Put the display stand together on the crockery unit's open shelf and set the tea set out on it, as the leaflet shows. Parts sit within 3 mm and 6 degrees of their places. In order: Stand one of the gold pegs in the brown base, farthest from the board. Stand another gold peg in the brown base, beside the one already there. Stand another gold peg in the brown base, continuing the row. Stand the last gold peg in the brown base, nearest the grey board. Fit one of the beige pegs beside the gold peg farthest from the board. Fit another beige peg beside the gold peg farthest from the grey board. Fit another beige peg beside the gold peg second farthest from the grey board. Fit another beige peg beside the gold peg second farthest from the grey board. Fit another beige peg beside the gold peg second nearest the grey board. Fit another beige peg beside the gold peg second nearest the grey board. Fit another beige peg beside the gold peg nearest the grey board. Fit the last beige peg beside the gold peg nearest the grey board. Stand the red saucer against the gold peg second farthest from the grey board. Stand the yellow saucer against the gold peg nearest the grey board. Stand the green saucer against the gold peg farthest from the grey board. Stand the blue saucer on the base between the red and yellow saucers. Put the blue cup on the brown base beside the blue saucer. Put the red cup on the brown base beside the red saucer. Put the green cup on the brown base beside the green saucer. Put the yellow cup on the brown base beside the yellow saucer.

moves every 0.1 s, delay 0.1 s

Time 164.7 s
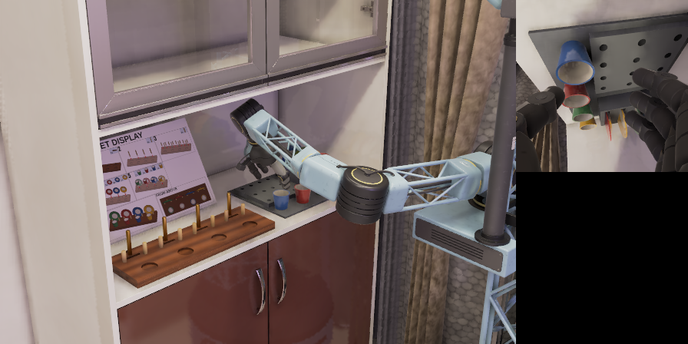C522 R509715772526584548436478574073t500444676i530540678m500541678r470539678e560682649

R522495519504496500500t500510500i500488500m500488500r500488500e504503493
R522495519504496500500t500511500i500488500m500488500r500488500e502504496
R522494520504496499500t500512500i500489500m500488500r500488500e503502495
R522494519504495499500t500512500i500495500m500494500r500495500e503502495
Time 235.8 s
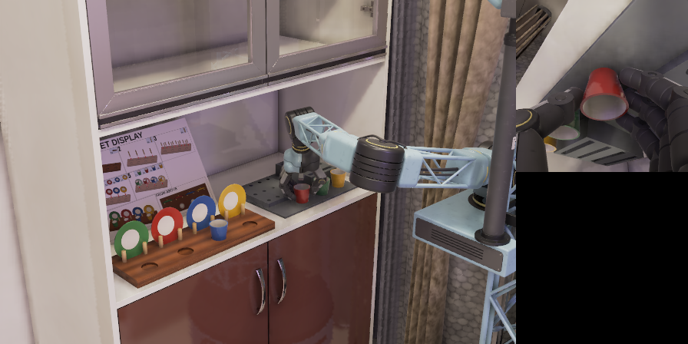C522 R530732777505594534401500513045t500468675i530527677m500536678r470528677e567660645

Ri500497500m500487498
R501499500
R501495500t500507499r500499500
R500489500t500506499i500501500m500490498e501496500
R496483496t500505499r500500501e503496497
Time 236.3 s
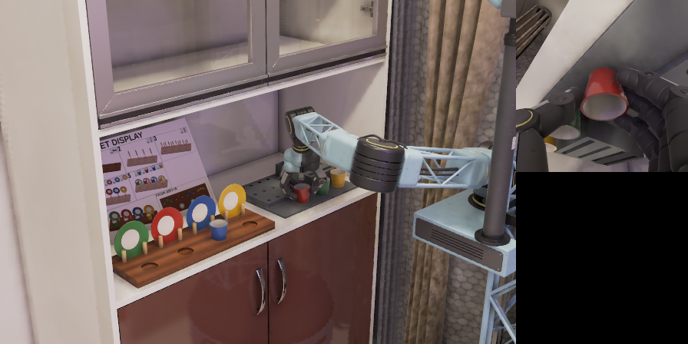C522 R530731777505594534401500513045t500467675i530525677m500536679r470527677e567659645

R491481490t500504499i500502500m500491498r500501501e504496497
R482482480500500499500m500492498e506500492
R473486470500500498500t500503499r500501500e507504489
R467489463501500497500i500501500m500491498r500501500e509507485
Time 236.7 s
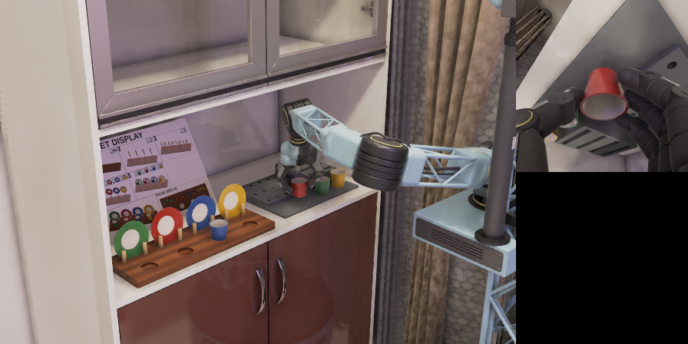C522 R525723771505594534401501513045t500467675i530526677m500536679r470528677e570659641

R466491460501500497500t500504499m500490498e508512485
R466492459502499497500t500506499e507511487
R465493459502499497500t500508499i500499500m500489498r500499500e507510488
R465493459503499498500e505511490
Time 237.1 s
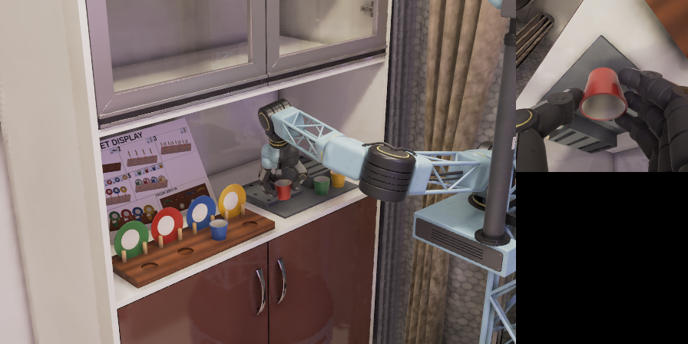C522 R511719754510593537401505513045t500466675i530527677m500535678r470528677e573664635

R465493460503499498500e504511492
R465493461503499499500t500506498m500491498e502512494
R466493464503499500500t500505499e500510497
R466494466504499500500t500503499i500501500m500492498r500501500e499508499
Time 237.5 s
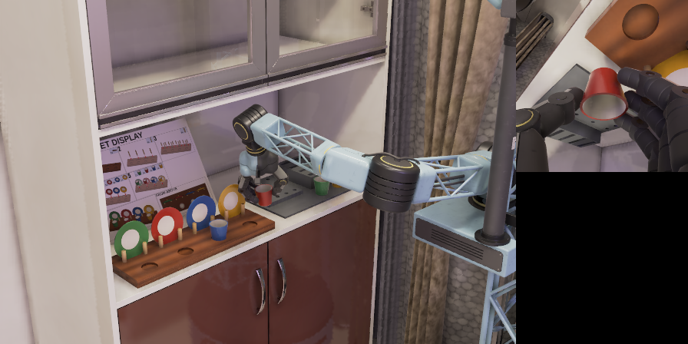C522 R496716737512590542401507512045t500467676i530526677m500535679r470527677e574669633

R464494467504499500500i500502501m500493499e497508502
R464495468503498501500t500502500r500502501e494506505
R464495470503498501500t500503499m500491498r500501500e493506507
R465496471503498501500t500504499e490505510
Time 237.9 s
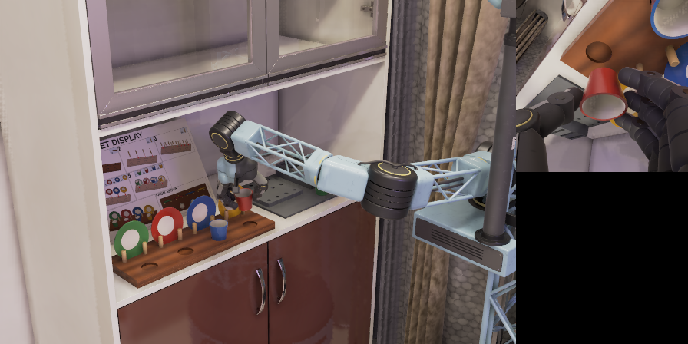C522 R479714722511587548401507510046t500466676i530528678m500535679r470529678e571672634

R464498471502498502500e490504511
R465499471t500506499i500499500e488501515
R465499471499499502500t500507499r500499500e488500518
R466501471498498503500e487497518
